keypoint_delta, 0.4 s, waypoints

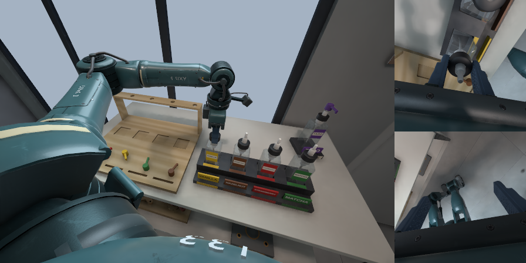R 468 184 -69, 0 100 0, 51 0 -86, 110. L 63 356 397, 0 100 0, -15 0 -99, 38. Base. Head 39 40. Camera 1336, 0 65 76, 100 0 0

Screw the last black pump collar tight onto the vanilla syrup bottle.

R500500500 L500502499490500549508500454
